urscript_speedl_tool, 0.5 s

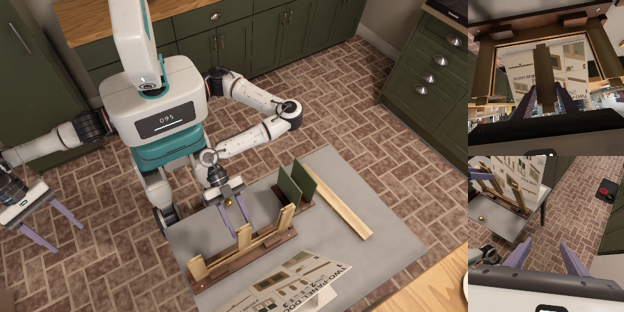R -488 819 285, 44 84 -32, -62 2 -79, 74. L 10 938 342, 41 54 -73, 87 0 49, 49. Base. Camera 1171, -2 83 56, 100 2 0

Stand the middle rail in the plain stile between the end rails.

speedl(in_tool([0.000, 0.000, 0.000, 0.00, 0.00, 0.00]), a=5) # right
rq_move(107) # right
speedl(in_tool([0.006, -0.001, 0.005, 0.00, -0.01, 0.00]), a=5) # left
rq_move(177) # left
set_base([0.000, 0.000, 0.000])
